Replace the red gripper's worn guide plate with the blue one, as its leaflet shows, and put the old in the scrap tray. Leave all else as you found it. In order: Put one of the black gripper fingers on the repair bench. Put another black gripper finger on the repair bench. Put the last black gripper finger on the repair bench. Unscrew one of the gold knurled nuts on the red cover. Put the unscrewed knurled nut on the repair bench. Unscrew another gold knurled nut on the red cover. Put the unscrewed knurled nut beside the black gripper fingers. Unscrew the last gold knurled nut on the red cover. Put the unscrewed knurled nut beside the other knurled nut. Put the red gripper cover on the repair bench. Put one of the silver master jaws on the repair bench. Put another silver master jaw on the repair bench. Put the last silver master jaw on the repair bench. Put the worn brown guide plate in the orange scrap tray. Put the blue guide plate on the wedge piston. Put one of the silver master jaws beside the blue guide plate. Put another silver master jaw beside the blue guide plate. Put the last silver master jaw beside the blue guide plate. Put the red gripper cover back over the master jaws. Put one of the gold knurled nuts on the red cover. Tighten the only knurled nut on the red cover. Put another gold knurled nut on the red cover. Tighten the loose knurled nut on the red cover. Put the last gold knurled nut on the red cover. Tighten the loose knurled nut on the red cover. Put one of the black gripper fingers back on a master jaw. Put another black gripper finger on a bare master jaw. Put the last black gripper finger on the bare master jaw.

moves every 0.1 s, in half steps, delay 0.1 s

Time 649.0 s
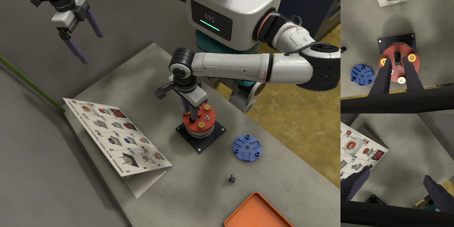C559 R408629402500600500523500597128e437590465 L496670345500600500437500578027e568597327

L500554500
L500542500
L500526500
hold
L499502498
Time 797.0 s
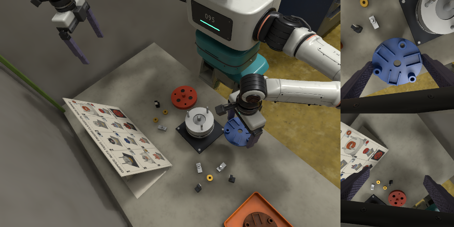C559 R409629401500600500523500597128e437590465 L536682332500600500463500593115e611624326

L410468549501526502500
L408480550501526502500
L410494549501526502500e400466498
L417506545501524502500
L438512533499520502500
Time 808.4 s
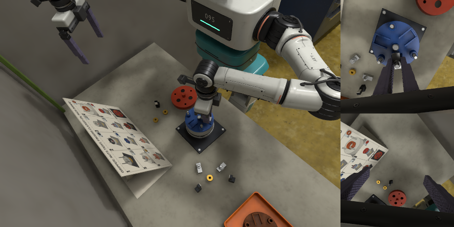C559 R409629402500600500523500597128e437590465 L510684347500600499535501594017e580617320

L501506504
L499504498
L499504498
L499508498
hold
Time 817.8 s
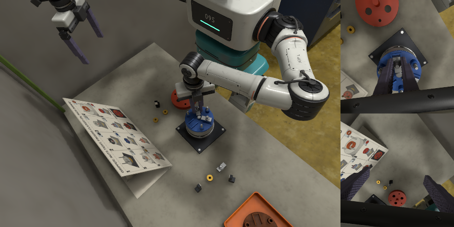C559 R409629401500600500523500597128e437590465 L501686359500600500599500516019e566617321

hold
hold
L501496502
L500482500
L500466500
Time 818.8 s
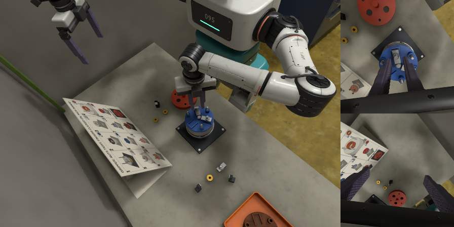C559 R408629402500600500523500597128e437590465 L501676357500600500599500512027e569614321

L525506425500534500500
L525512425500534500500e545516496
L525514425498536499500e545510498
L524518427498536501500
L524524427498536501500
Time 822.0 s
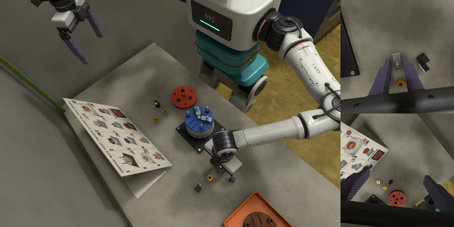C559 R409629401500600500523500597128e437590465 L519714306500600500564500423021e592633319

hold
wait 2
L500484500
L498466501
L496442507
L492424515
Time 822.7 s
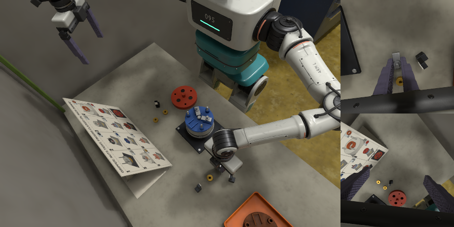C559 R409629401500600500523500597128e437590465 L519710306500600500564500423017e593632319

L484416527
L476416542
L470422551
L466428557500500500500
L463436564e459464501
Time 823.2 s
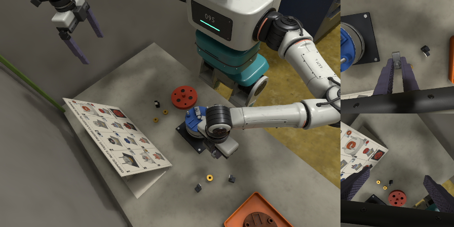C559 R409629401500600500523500597128e437590465 L515690314500600500564500423017e589626319

L460442569
L457450572
L454460577
L456476576
L460494567
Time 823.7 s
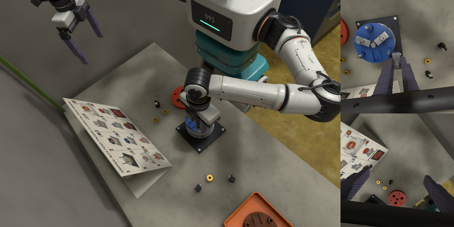C559 R409629401500600500523500597128e437590465 L504674332500600500564500423017e575617320

L471520545
L485542523
L496544507e498510499
L501534502e503510497
L500518500e503510497
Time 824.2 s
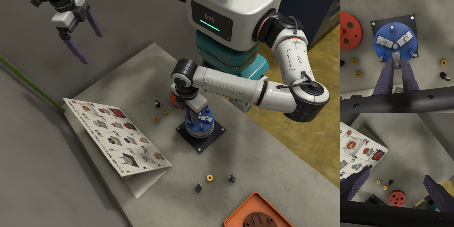C559 R409629401500600500523500597128e437590465 L496679345500600500564500423017e566618320

Le502502499
L499500498
hold
hold
L500504500
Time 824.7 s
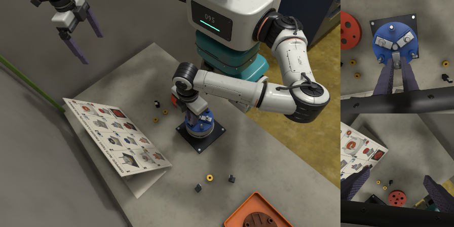C559 R409629401500600500523500597128e437591465 L496681345500600500564500423017e566619320

L499510502
L499512502
L500508500
L501504498
L503504497
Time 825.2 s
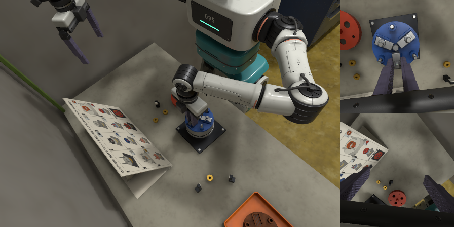C559 R409629401500600500523500597128e437590465 L495684345500600500564500423017e566620320

L503504497
L503502497
L501502498
L500504500
L500506500
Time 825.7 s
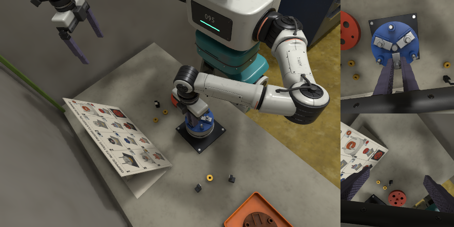C559 R408629402500600500523500597128e437590465 L496684345500600500564500423017e567620320

L498508501
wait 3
L500502500500500500514
L500502500500500500510
hold
hold
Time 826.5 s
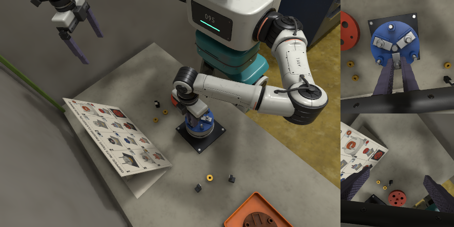C559 R409629401500600500523500597128e437590465 L496686345500600500564500423017e566621320

hold
hold
hold
hold
L500490500
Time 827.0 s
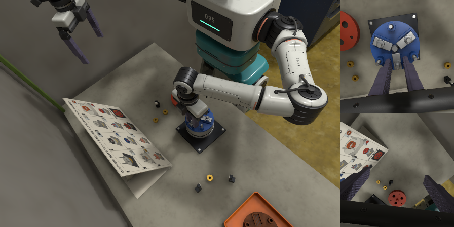C559 R409629401500600500523500597128e437590465 L496686345500600500564500423027e566621320

L500472500
L499460504500498500500
L498454509500496500500
L495460526500492500500
L489478559500486500500
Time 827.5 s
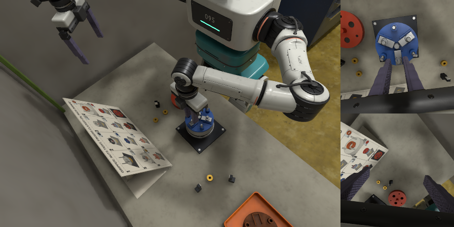C559 R409629401500600500523500597128e437590465 L495677347500600500565500424027e566618320

L484496585500482500500e451478517
L481508598500478500500e440478522
L480520601500476500500
L480530601502476499500
L480540596502476499500
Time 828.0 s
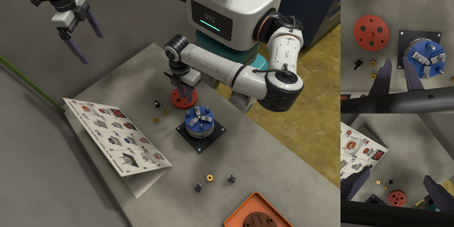C559 R409629402500600500523500597128e437590465 L491677368500600499577500437027e552612325

L483550592501476502500
L484562581501476502500
L489574565502478501500e446522531
L491570544502482501500
L496554522502486501500
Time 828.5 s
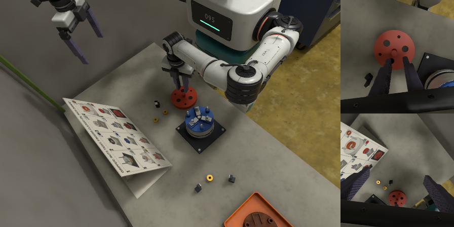C559 R408629402500600500523500597128e437590465 L486695393500600499590499457027e533616335

L498532507502492501500
L500512500
L500502500500500500500
hold
hold
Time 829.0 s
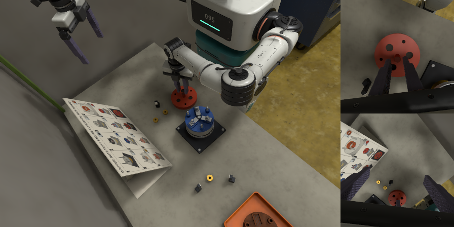C559 R409629401500600500523500597128e437590465 L485701395500600500593500462027e530619336

L500510500
L500522500
L500530500
L500532500
L500526500
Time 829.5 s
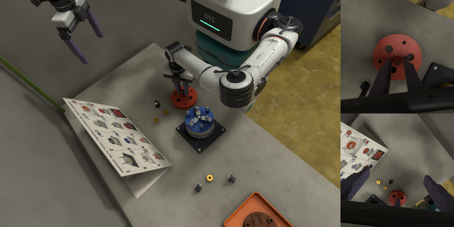C559 R409629401500600500523500597128e437590465 L485706395500600500593500462027e529622336

L500518500
L500510500
hold
hold
L500498500500500500473
hold
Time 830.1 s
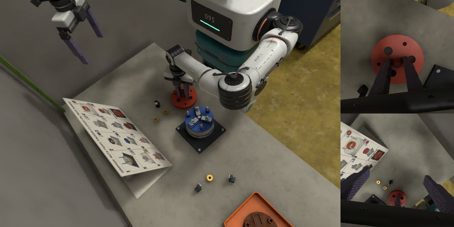C559 R409629401500600500523500597128e437590465 L485709395500600500593500462027e529624336

L500500500
hold
hold
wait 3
L500484500
L499464498
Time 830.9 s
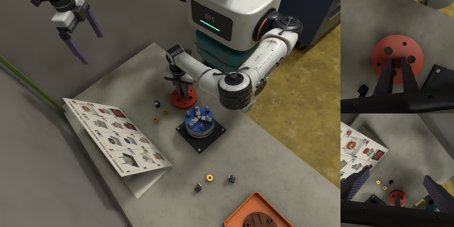C559 R409629401500600500523500597128e437590465 L485709395500600500592500462017e529624336

L501438496
L504416491500498500500
L505404482
L509404473
L516410458e547454483
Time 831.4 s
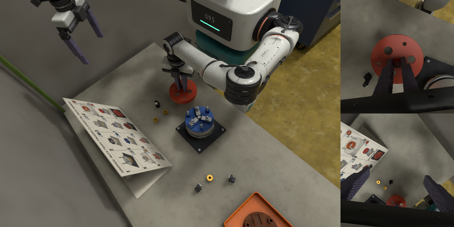C559 R409629401500600500523500597128e437590465 L486691393500600500593500463017e533615334

L521418447
L525428433500498500500
L527442422
L531458415
L534472410
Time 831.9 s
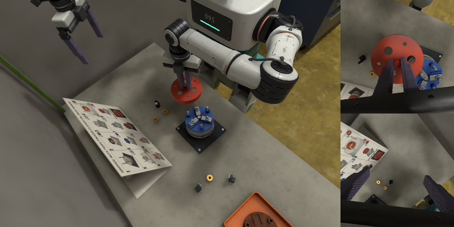C559 R409629401500600500523500597128e437590465 L492670376499600501593501464017e550607328

L533490406498498499500
L532506411e567516480
L525522431
L515530457
L507536479
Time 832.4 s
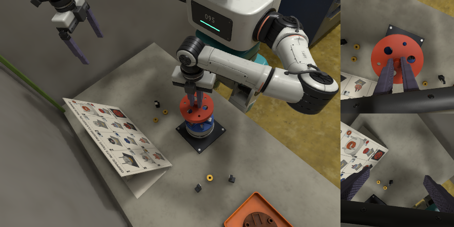C559 R409629401500600500523500597128e437591465 L501668354500600500593500464017e569612321

L503534495
L500520500
hold
hold
hold
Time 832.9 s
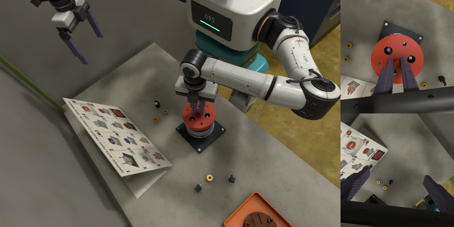C559 R409629401500600500523500597128e437590465 L502675350500600500593500464017e570615320

L501500502
L501504502
L500508500
L500508500
L500508500
L500508500
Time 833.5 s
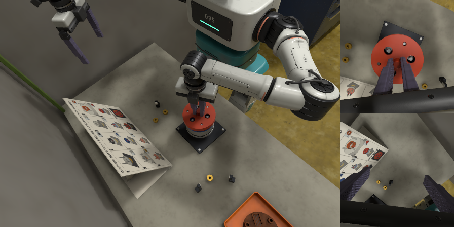C559 R409629401500600500523500597128e437590465 L502677351500600500593500464017e570616320

L500508500
L500508500
L500508500
L500508500
L500508500
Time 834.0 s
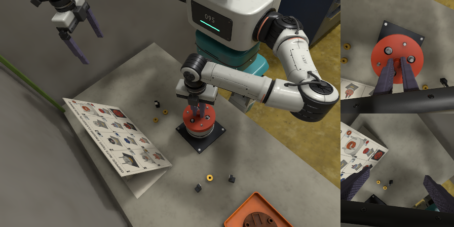C559 R409629401500600500523500597128e437590465 L502680350500600500593500464017e570617320

L500508500
L500506500
hold
hold
L501502502500500500514
L501502502500500500510
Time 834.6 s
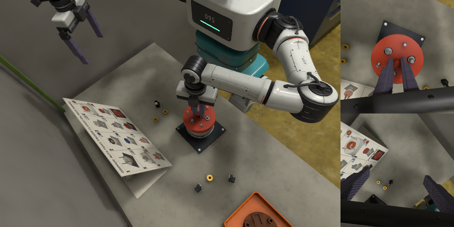C559 R409629401500600500523500597128e437590465 L502682350500600500593500464017e570618320

hold
L500500500
L500490500
L500476500
L494464502500490500500
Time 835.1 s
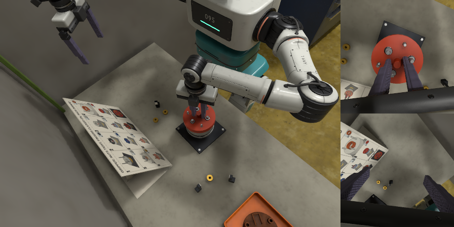C559 R409629401500600500523500597128e437590465 L502681351500600500593500464027e570618320

L485458504500474500500e486472508
L465470509500454500506e464468514
L443492518500434500500
L428512524500420500500
L424524525500416500500
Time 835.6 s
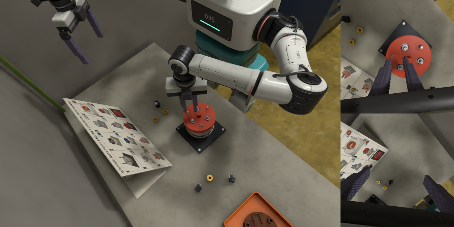C559 R409629401500600500523500597128e437590465 L492674354500600500600500506027e563612322

L424530525501414502500
L425534522499414502500
L425538522499414502500e434500532
L428542524501414502500
L430542523501414502500
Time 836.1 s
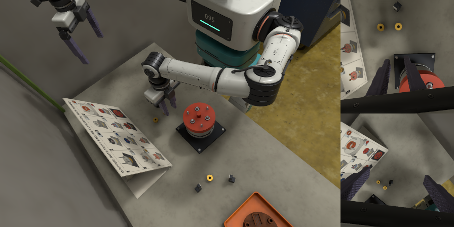C559 R409629401500600500523500597128e437590465 L473682359501600500569500572033e542612330

L431546521499414502500
L433550520499414502500
L437552519499416502500
L450548515501428502500
L470540510501446502500
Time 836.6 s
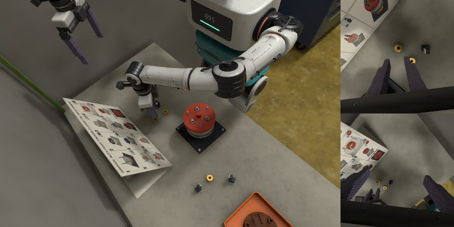C559 R408629401500600500523500597128e437590465 L453696365501600500487500599033e525617341

L485526504499468502500
L494512502499488502500
hold
hold
L501518498500500500500
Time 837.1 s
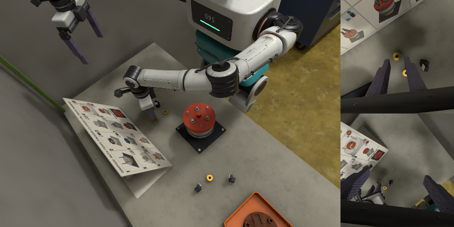C559 R409629401500600500523500597128e437590465 L450701366500600500467500594033e521621344

L501536498
L502552499
L502556501
L500546500
L500530500
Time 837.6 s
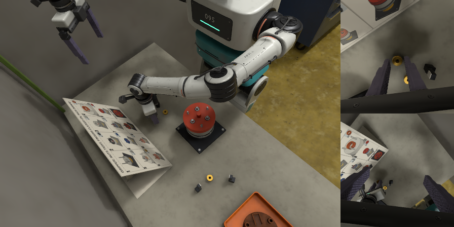C559 R409629401500600500523500597128e437590465 L451711366500600500467500594033e520626344

L500514500
L500504500
hold
L500500500500500500467
hold
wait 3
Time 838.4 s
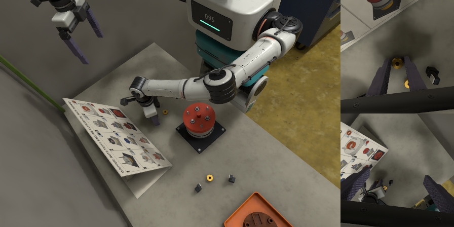C559 R409629401500600500523500597128e437590465 L451715366500600500467500594027e520628344

hold
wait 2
L500484500500496500500
L500466500500490500500
L505442497500466500500e511460495
L515424494500440500500e518444491
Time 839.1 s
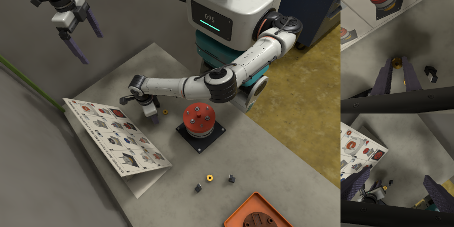C559 R408629401500600500523500597128e437590465 L451712366500600500464500593023e520626344

L527416486500426500500e531440483
L540418479502420499500e541442476
L554426471501418498500
L563434466499418498500
L571446462499418498500
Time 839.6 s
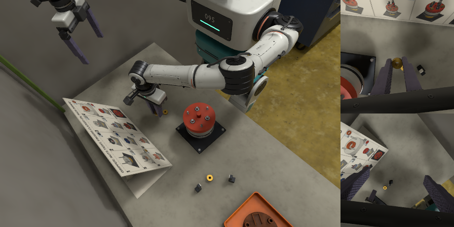C559 R409629401500600500523500597128e437590465 L460690361499600500413499548023e531610338

L578454460501418498500
L582464457501418498500
L584470457501418498500
L585478454499418498500
L585484454499420498500e589478484
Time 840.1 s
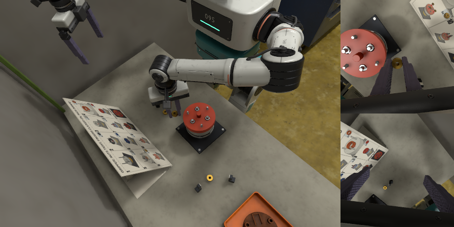C559 R409629401500600500523500597128e437590465 L481678351499600500404499472023e553600330

L584492457501422498500e586486489
L576498461501428498500e578496491
L556506470499446498500
L536508480499466498500
L516506490499484498500
